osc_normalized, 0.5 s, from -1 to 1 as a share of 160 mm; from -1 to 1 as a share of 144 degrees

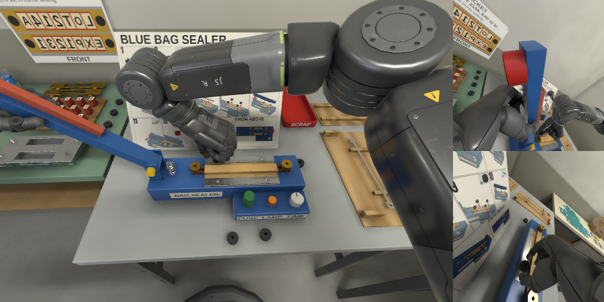R 454 -6 87, 0 1 -100, -13 -99 -1, 18, tips 15 24 124, 15 70 125, 6 43 73, -10 40 66, -21 39 59. L 432 270 242, -3 -99 -17, -100 3 0, 16, tips 15 -25 124, 15 -66 126, 6 -45 62, -10 -43 55, -22 -41 51. Base. Head -4 40. Camera 166 -2 447, 64 -6 -77, -7 -100 2

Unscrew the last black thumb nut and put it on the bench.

[-0.006, -0.002, 0.000, -0.002, 0.001, -0.446, 0.62, 0.000, 0.000, 0.000, 0.000, 0.000, 0.000, 0.000, 0.000, 0.000, 0.000, 0.000, 0.000, 0.000, 0.000, 0.000, 0.002, -0.002, 0.000, 0.000, 0.000, 0.000, 0.98, 0.000, 0.000, 0.000, 0.000, 0.000, 0.000, 0.000, 0.000, 0.000, 0.000, 0.000, 0.000, 0.000, 0.000, 0.000, 0.000, 0.000, 0.000, 0.000, 0.000]
